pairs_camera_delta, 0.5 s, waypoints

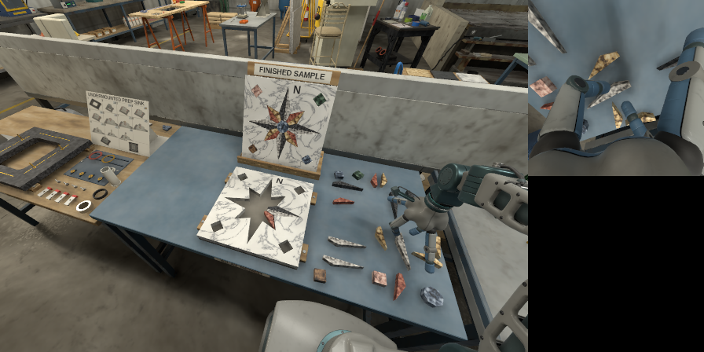R 470 185 674, 0 67 74, 100 -2 2, 34, tips 0 -27 157, 124 0 139, 0 27 157, -124 0 139. Base. Camera 693, 0 -68 -73

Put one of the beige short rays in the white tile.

position x=+113 y=+35 z=-9 rotation rx=-0.3 ry=+12.4 rz=+13.4 grip=+1 thumb thumb_x=+0 thumb_y=+0 thumb_z=+0 index index_x=+0 index_y=+0 index_z=+0 middle middle_x=+0 middle_y=+1 middle_z=+0 ring ring_x=+0 ring_y=+0 ring_z=+0 | base forward=+0 left=+0 turn_left=+0.0
